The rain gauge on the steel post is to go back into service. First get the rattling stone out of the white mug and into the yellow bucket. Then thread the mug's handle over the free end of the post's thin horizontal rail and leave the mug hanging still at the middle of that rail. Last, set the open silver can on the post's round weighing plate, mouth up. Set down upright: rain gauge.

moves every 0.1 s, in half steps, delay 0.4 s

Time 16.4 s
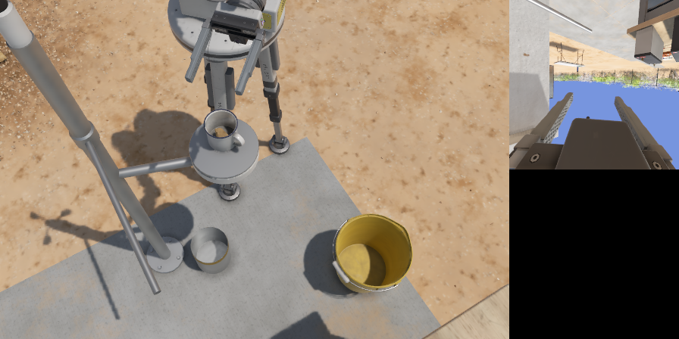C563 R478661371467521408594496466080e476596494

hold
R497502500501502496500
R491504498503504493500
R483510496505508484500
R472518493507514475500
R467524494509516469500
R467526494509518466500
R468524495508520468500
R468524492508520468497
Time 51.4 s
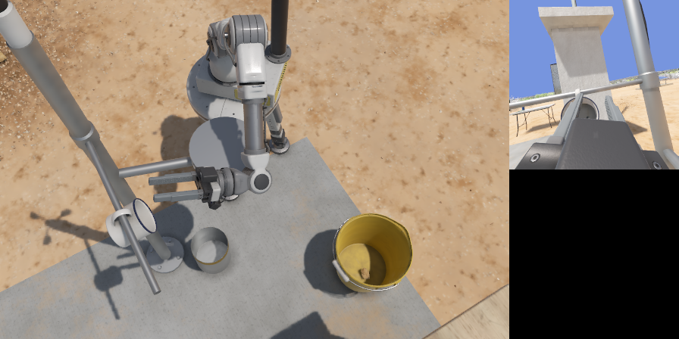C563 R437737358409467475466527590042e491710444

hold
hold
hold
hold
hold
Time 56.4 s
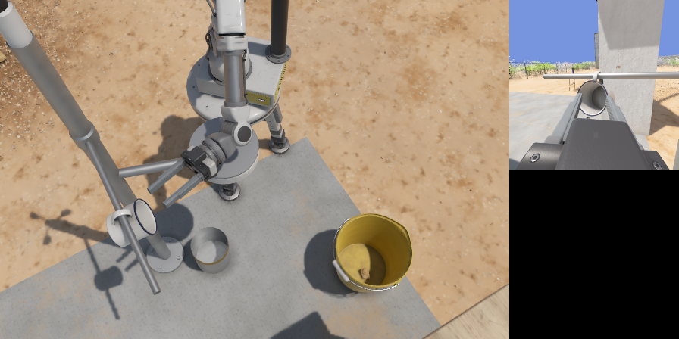C563 R439742355433494426426512566045e480693469

R484536539523468500503
R480540548524470502500
R476542555523472503500
R469548565522474505500
R462554572522476505500
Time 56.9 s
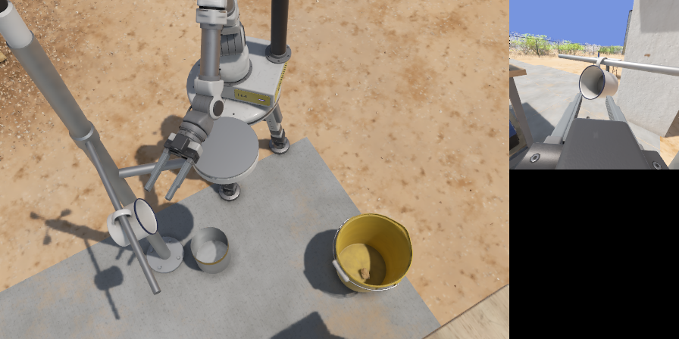C563 R437749361459511410409503542045e473688484

R457556579520478503500
R456556583517482504500
R457558586517486504500
R454558586517490504503
R453562580515492504500
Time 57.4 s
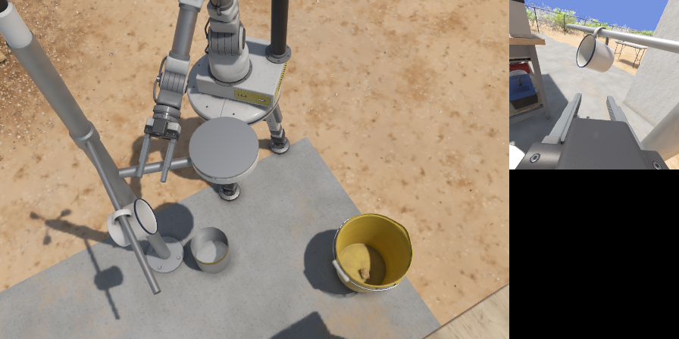C563 R430760375479528406402495520048e469686495

R457568576513494503500
R460578573514494501500
R466586565514494501500
R471596551513494500500
R476602542512494502500
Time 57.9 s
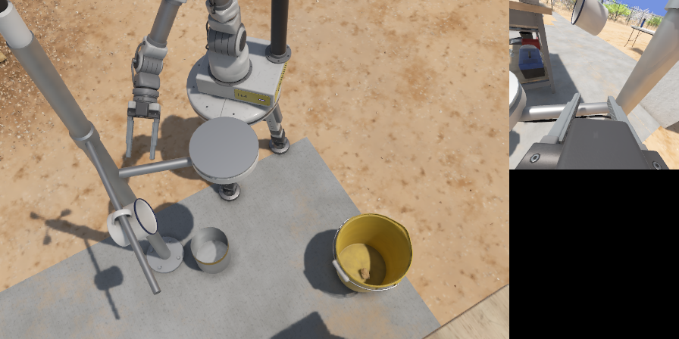C563 R416777400491544411401489505051e466687495

R484606533510496500500
R490610522511496499503e427566400
R496614512511496499500e430578402
R501612506508496499500e432586415
R506612499507496498500e438592424
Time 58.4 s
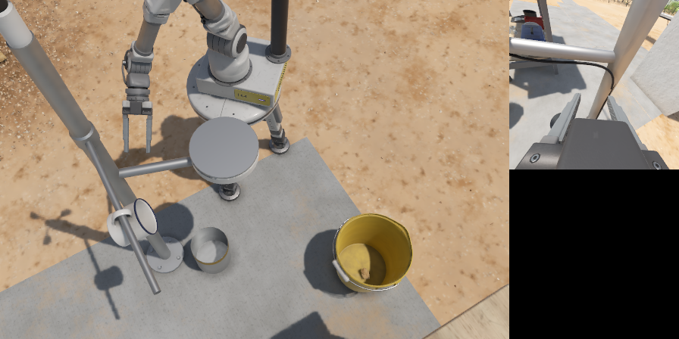C563 R407802416495554416401488498051e452693475

R508610493507496498500e447592432
R512610489507498498500e458594438
R514610483507498498500e467596442
R516606480506498499500e476596450
R519608477506498499500e482596455
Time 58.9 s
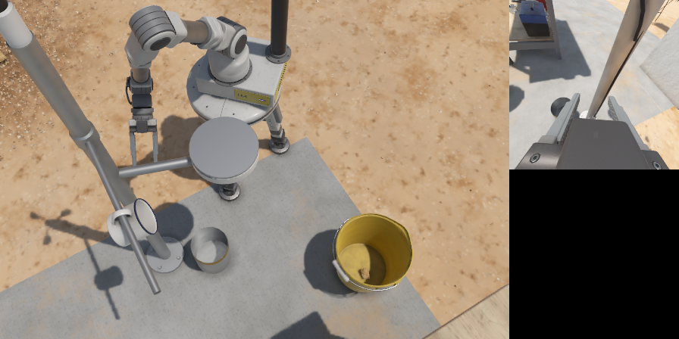C563 R406832420500561421401490493054e432715450

R521606474505498497500e489594460
R523604472505498497500e495592465
R524606470e501592467
R522602469504500498500e507590472
R525602466505500497500e512586476
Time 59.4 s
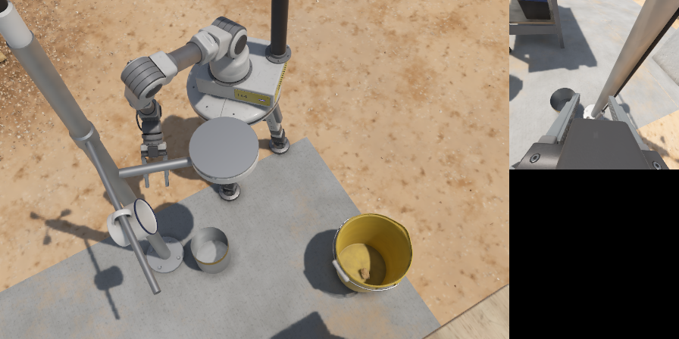C563 R410860416502565424401492490054e423742435

R524600463504498498500
R526600462504498498500
R529600461504500498503
R529596461504500498500
R527592463504500498500
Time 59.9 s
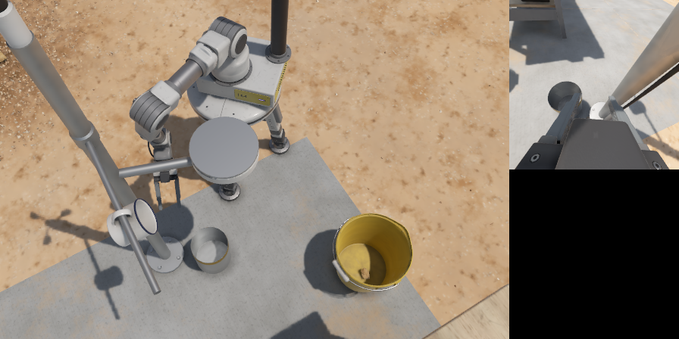C563 R416889407506568427401495488054e424767427

R522578466503500497500
R518560474
R512542482503500500500
R509526489
R505514494
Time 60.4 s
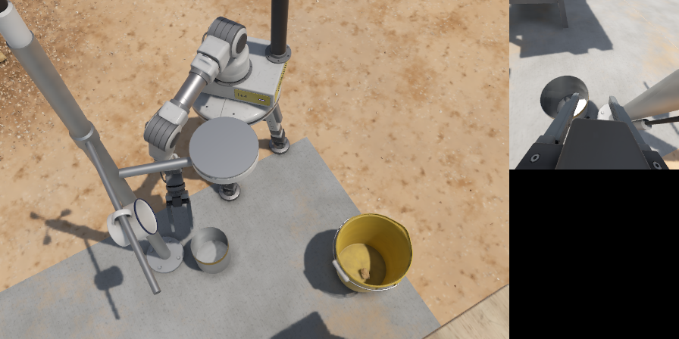C563 R424919395508570429401498487057e428790425

R503506497
hold
hold
hold
hold
